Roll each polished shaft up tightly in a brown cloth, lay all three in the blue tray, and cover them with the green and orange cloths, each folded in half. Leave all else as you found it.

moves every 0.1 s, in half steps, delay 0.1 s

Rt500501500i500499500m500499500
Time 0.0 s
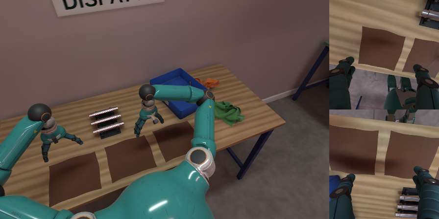C547 R485701411499600500415499447126t500425646i512574647m488574647e553670428 L394692370500600501585500553126t500575645i512426647m488426647e364664308

R495502503500496500500t500509500i500491500m500491500
R485502505500490500500t500512500i500488500m500488500e490498502
R478504507500486500500t500511500i500489500m500489500e486490501
R475506510500484500500t500508499i500490499m500490499e487484499
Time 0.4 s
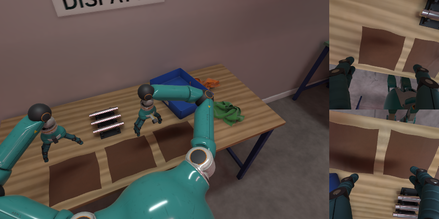C547 R482702412499600500419499442109t500436646i512562647m488562647e551669428 L394692370500600501585500553126t500575645i512426647m488426647e364664308

R474506512500482500500t500507500i500489500m500489500e483480498
R471506512500480500500t500506500i500489500m500489500e483478498
R467506513500478500500t500506500i500488500m500488500e474482499
R464506514500478500500t500507500i500489500m500489500e470490500
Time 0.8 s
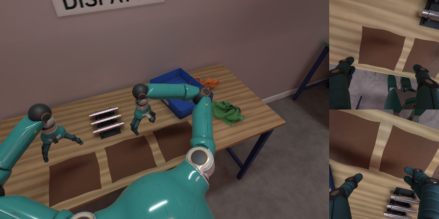C547 R477703414500600500427500432091t500443646i512551647m488551647e548665428 L394692370500600500585500553126t500575645i512426647m488426647e364664308

R464508514502476501500t500508500i500489500m500489500
R463510515502476501500t500508500i500488500m500488500
R461508517500474500500t500509500i500490500m500490500
R459508517500474500500t500509500i500495500m500495500
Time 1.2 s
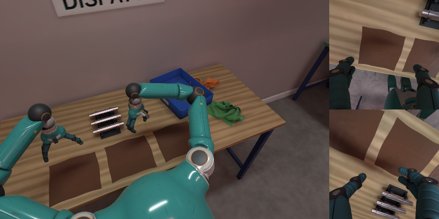C547 R468705418500600500442500418066t500453646i512536647m488536647e539666429 L394692370500600501585500553126t500575645i512426647m488426647e364664308

R459508517500472500500t500509500i500497500m500497500
R459508517502472501500t500510500
R456508517502472501500t500508499i500491499m500491499
R456510517500472500500t500503500i500499500m500499500
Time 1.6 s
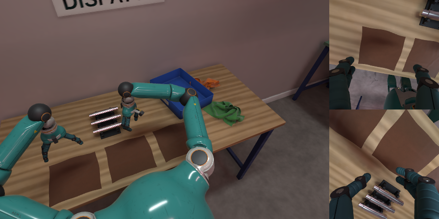C547 R458706421500600500461500408051t500464646i512532647m488532647e530668429 L394692370500600501585500553126t500575645i512426647m488426647e364664308

R456510517500472500500t500508499i500495499m500495499
R457508518502470501500t500501500i500503500m500503500
R456508517502470501500
R456508517502472501500t500497500
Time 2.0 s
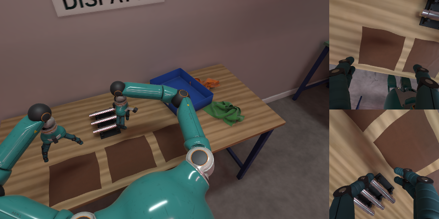C547 R449708425500600500482500402046t500468645i512531646m488531646e521669427 L394692370500600501585500553126t500575645i512426647m488426647e364664308

R457508518500472500500
R459508517500472500500
R459510517500474500500
R461508517502474501500
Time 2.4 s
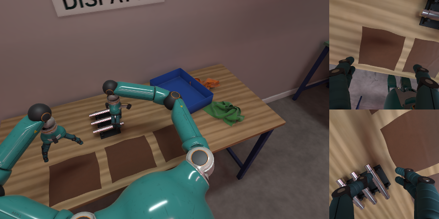C547 R439710429500600499503499400049t500466645i512532646m488532646e511670425 L394692370500600501585500553126t500575645i512426647m488426647e364664308

R463508515502476501500
R463506515502476501500e464492484
R464506514503476500500
R467506513503478500500
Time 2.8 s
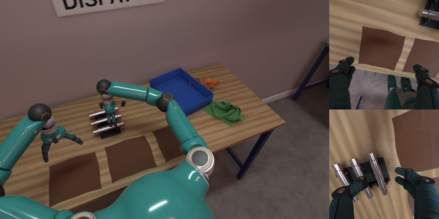C547 R431712432500600500521500402050t500466645i512532646m488532646e503670421 L394692370500600501585500553126t500575645i512426647m488426647e364664308

R468506512500480500500
R471506512500482500500
R475506510500484500500
R478504510502486501500
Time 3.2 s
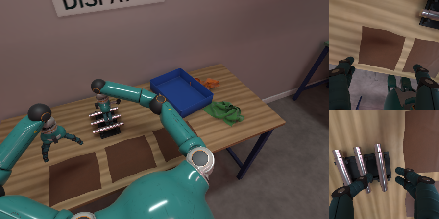C547 R426713434501600500533499406050t500466645i512532646m488532646e497670418 L394692370500600501585500553126t500575645i512426647m488426647e364664308

R483502507502490501500
hold
hold
hold
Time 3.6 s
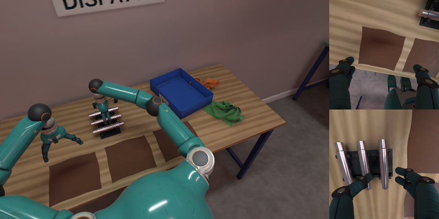C547 R423714435500600500539500408050t500466645i512532646m488532646e493670415 L394692370500600501585500553126t500575645i512426647m488426647e364664308

R498508499
R496516499t500505500i500496500m500496500
R494522498t500502500i500498500m500498500
R494524498t500506499i500495499m500495499
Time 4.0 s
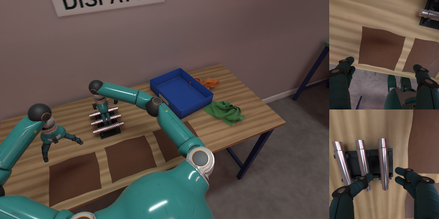C547 R422716435500600500539500408045t500468645i512530646m488530646e493671415 L394692370500600501585500553126t500575645i512426647m488426647e364664308

R496526499t500500501i500500501m500500501
R496528499t500499500i500501500m500501500
R498530499
R498532499t500499500
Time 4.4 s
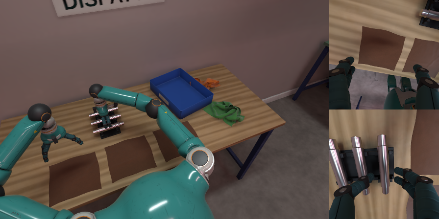C547 R421722435500600500539500408045t500468645i512530647m488530647e493675415 L394692370500600501585500553126t500575645i512426647m488426647e364664308

R500532500
R500530500
R500528500
R500526500
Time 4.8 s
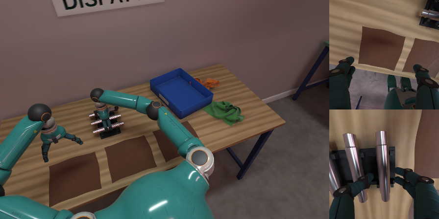C547 R421728435500600500539500408046t500468645i512531646m488531646e493678416 L394692370500600501585500553126t500575645i512426647m488426647e364664308

R500522500
R500518500
R501512498
hold
